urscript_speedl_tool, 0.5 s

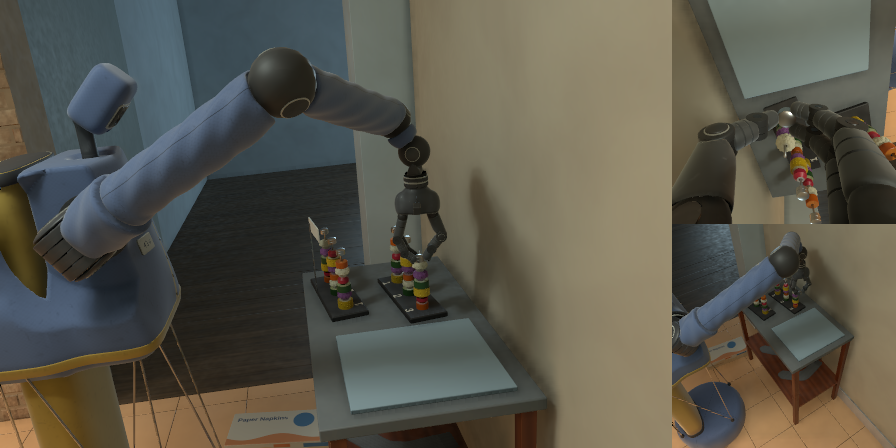R 166 524 1322, 0 100 -1, -98 1 20, 13, tips 0 -18 175, 15 17 177, -15 18 177. Base. Camera 736, -3 31 95, 100 9 0

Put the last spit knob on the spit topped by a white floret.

speedl(in_tool([-0.106, 0.007, -0.036, -0.01, 0.00, -0.60]), a=5)
rq_move(255)
set_thumb([0.000, 0.000, 0.000])
set_index([0.000, 0.000, 0.000])
set_middle([0.000, 0.000, 0.000])
set_base([0.000, 0.000, 0.000])
